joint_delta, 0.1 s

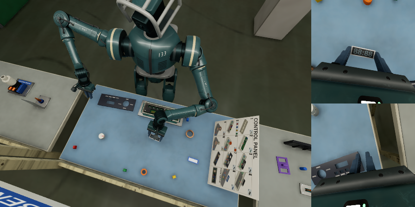R joints 39 113 -77 133 -120 37 49, 277 -449 925, 34 -5 -94, -16 -99 0, 16. L joints 55 29 -68 105 -137 86 51, 493 74 925, 38 -11 -92, -26 -97 1, 69. Torso joints 451. Base. Camera 657 127 1873, -39 -8 -92, -16 99 -2

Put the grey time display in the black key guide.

R500501500501499500501500 L500501500501500500500492 B491492561
